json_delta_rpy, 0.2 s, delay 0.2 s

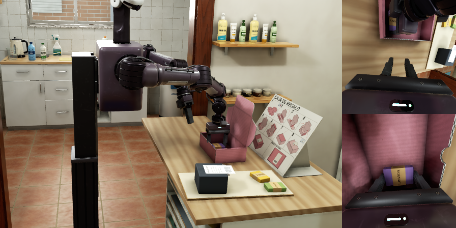R 538 58 892, 0 0 -100, -100 0 0, 74. L 404 91 1017, 17 -42 -89, -4 -91 42, 31. Base. Camera -118 -1624 1583, 23 93 -29, 97 -23 4

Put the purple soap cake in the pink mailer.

{"right": {"grip": 0.81}}
